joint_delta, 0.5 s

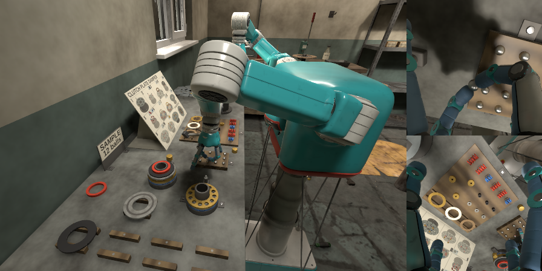R joints 91 87 -45 130 128 -106 -18, 280 -292 1152, 0 0 -100, 0 100 0, 126, tips 0 -72 123, 71 0 123, 0 71 123, -71 0 123. L joints 110 39 -110 116 -83 58 57, 374 109 901, 5 6 -100, 83 -56 0, 8, tips 0 11 110, 84 0 118, 0 -11 110, -84 0 118. Torso joints 429. Camera 318 713 1366, 11 -85 -51, -99 -13 1

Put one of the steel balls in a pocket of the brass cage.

R500500500500500500500500i500500500m500500500r500500500 L530595420592418519523492t500498498i496500502m500504497r504500503
